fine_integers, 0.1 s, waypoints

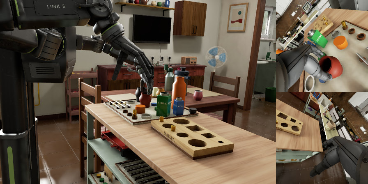R 361 -420 319, 0 0 -100, 98 -18 0, 81, tips 13 -10 103, 18 89 104, 3 90 105, -11 90 102, -24 88 86. L 512 363 106, 0 0 -100, -50 87 0, 64, tips 13 0 105, 20 -77 105, 5 -76 105, -8 -34 56, -18 -33 50. Base. Camera 307 -1086 426, 11 97 -21, 99 -10 4
36089,-42011,31860,-24118,-20059,6,8060,1254,-1037,10328,1774,8901,10427,331,8963,10528,-1054,8991,10217,-2367,8785,8576,51179,36274,10640,8078,-30345,-44,6387,1276,25,10451,1982,-7664,10482,524,-7581,10507,-829,-3399,5560,-1755,-3252,5040,0,0,0

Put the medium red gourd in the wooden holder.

36075,-42038,31860,-24119,-20062,-2,8060,1252,-1034,10329,1776,8898,10428,330,8961,10528,-1056,8989,10218,-2367,8783,8577,51191,36304,9745,7986,-30412,-35,5136,1277,-682,10422,1982,-6964,10482,523,-6935,10508,-833,-3412,5485,-1728,-3245,5047,0,0,0
